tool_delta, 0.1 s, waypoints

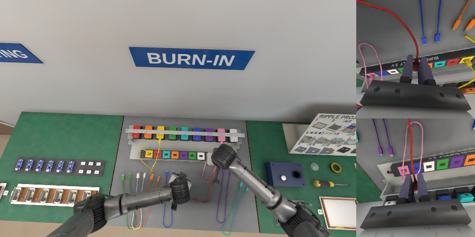R 175 773 78, 0 100 0, -100 0 4, 11. L 6 835 -2, -1 96 26, -91 -12 40, 15. Base. Head 0 69. Camera 941, 0 93 36, 100 0 0

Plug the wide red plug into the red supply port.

R494500498500500500489 L497500484494494518485 B500500500
